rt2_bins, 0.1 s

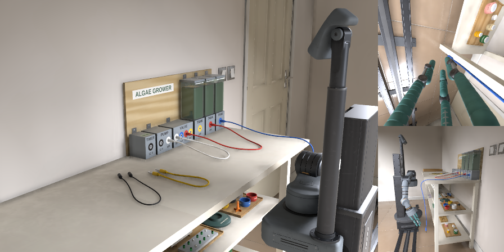R 168 -558 372, 44 -7 -90, 57 79 21, 32. Base. Camera -342 1322 1414, 55 -80 -24, -83 -56 -1

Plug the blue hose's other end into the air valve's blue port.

0 129 128 125 128 128 128 190 128 128 128
